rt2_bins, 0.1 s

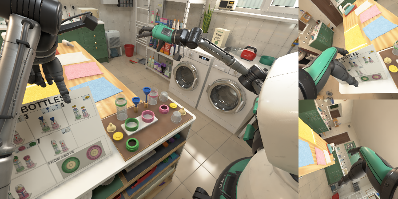R 630 -334 1222, 77 -26 -58, 62 53 58, 96, tips 15 -12 123, 24 105 124, 6 106 125, -10 40 66, -22 40 60. L 581 137 1196, 0 0 -100, -100 0 0, 96, tips 15 12 123, 24 -105 124, 6 -106 125, -10 -40 66, -22 -39 60. Base. Camera 198 234 1420, 46 -64 -61, -78 -62 6

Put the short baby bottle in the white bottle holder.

0 126 128 115 142 148 120 0 128 128 128 128 128 128 128 128 128 128 128 128 128 128 128 128 128 128 128 128 128 0 128 128 128 128 128 128 128 128 128 128 128 128 128 128 128 128 128 128
